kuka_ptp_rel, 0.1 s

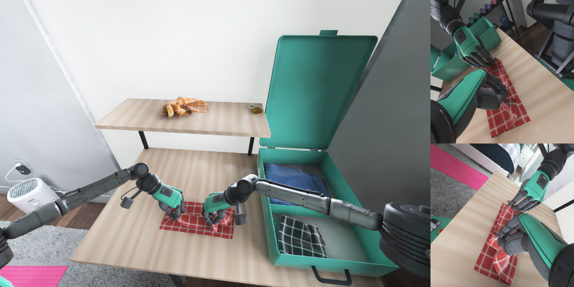R joints 58 26 -90 85 87 -44 -36, 382 47 79, -11 0 -99, 6 100 -1, 0, tips 16 44 122, 19 57 125, 3 56 124, -12 51 122, -28 53 110. L joints 34 51 -55 86 97 -67 -74, 388 201 76, -11 0 -99, 3 100 0, 0, tips 15 -49 120, 23 -54 125, 5 -51 123, -13 -49 121, -28 -51 109. Torso joints 367. Base. Head 6 37. Camera 97 9 676, 77 8 -63, 11 -99 0

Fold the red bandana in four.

R: PTP_REL {A1 0.05, A2 0.05, A3 0.05, A4 0.00, A5 -0.08, A6 0.07, A7 -0.10}
L: PTP_REL {A1 0.18, A2 -0.10, A3 0.03, A4 -0.15, A5 0.02, A6 -0.18, A7 0.02}
